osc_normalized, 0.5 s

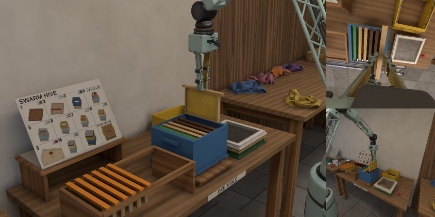R 732 -95 386, 0 0 -100, 0 -100 0, 19. Base. Camera -290 1264 874, 64 -69 -34, -73 -68 -1

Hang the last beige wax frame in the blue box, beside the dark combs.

[0.010, 0.017, -0.466, 0.000, 0.000, 0.000, 1.00, 0.000, 0.000, 0.000]
